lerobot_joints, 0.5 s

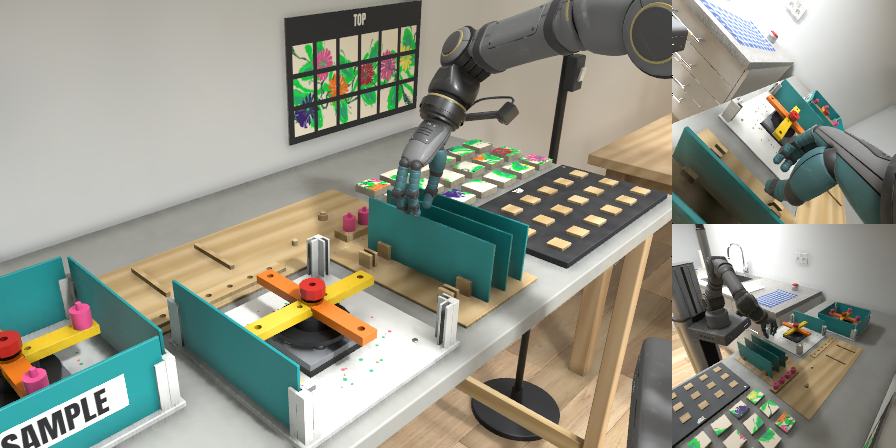R joints 22 31 -13 81 43 82 -115, 481 -135 119, 0 1 -100, 35 94 1, 19, tips 12 23 104, 20 55 105, 5 55 105. Torso joints 525. Base. Camera 236 645 478, 39 -81 -43, -90 -43 0
{"j1.pos": 22.1, "j2.pos": 31.0, "j3.pos": -12.7, "j4.pos": 80.8, "j5.pos": 43.5, "j6.pos": 82.3, "j7.pos": -114.5, "grip.pos": 24, "thumb_x.pos": 12.5, "thumb_y.pos": 23.3, "thumb_z.pos": 104.3, "index_x.pos": 19.9, "index_y.pos": 55.0, "index_z.pos": 105.4, "middle_x.pos": 5.1, "middle_y.pos": 55.3, "middle_z.pos": 105.2, "t1.pos": 524.8, "forward.pos": 0.0, "left.pos": 0.0, "turn_left.pos": 0.0}

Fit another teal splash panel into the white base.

{"j1.pos": 24.5, "j2.pos": 32.6, "j3.pos": -13.4, "j4.pos": 79.1, "j5.pos": 42.8, "j6.pos": 83.9, "j7.pos": -116.6, "grip.pos": 24, "thumb_x.pos": 12.6, "thumb_y.pos": 23.2, "thumb_z.pos": 104.3, "index_x.pos": 19.9, "index_y.pos": 55.1, "index_z.pos": 105.4, "middle_x.pos": 5.0, "middle_y.pos": 55.4, "middle_z.pos": 105.1, "t1.pos": 524.8, "forward.pos": 0.2, "left.pos": -0.1, "turn_left.pos": 0.0}
